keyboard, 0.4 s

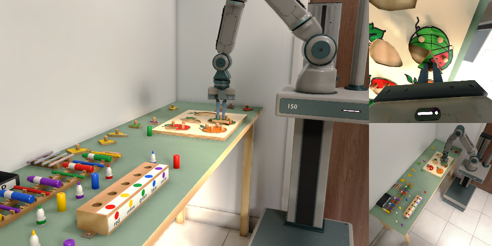R 154 323 1444, 0 100 0, 100 0 -8, 11. Base. Camera 369, 0 24 97, 100 -1 0

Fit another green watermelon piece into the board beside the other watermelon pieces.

> d1 f7 x11
